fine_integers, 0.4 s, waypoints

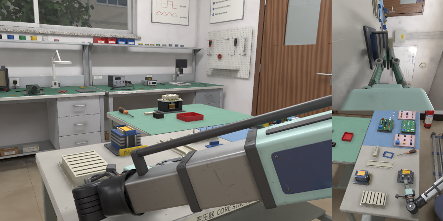R 578 147 62, 26 -97 0, 0 0 100, 6. Base. Camera 25 510 343, 83 -52 -19, -53 -85 2
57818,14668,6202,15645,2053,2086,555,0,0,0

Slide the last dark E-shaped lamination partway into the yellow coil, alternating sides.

57828,13380,6299,15643,2054,2084,5,0,-6,0
